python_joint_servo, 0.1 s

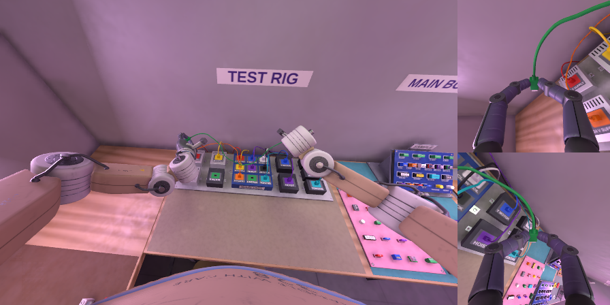R joints 44 26 -59 98 21 -101 79, 532 -292 1032, 57 -43 -70, 39 -61 69, 10, tips 0 -14 145, 0 12 146. L joints 65 21 -110 90 41 -80 104, 577 178 1033, 91 19 -36, -21 -54 -81, 10, tips 0 14 146, 0 -12 146. Torso joints 622. Base. Head 0 48. Camera 96 0 1490, 66 0 -75, 0 -100 0
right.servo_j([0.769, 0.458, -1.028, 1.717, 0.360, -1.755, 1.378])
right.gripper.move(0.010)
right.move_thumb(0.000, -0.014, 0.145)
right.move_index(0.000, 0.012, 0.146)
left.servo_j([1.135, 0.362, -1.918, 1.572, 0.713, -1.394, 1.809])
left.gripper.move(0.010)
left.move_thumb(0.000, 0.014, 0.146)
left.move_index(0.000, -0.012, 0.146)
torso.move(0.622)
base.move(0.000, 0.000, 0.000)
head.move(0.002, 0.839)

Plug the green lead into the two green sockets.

right.servo_j([0.823, 0.396, -1.171, 1.725, 0.444, -1.767, 1.634])
right.gripper.move(0.000)
right.move_thumb(0.000, 0.004, 0.136)
right.move_index(0.000, -0.014, 0.131)
left.servo_j([1.164, 0.221, -2.077, 1.494, 0.904, -1.441, 1.935])
left.gripper.move(0.000)
left.move_thumb(0.000, -0.007, 0.136)
left.move_index(0.000, 0.019, 0.127)
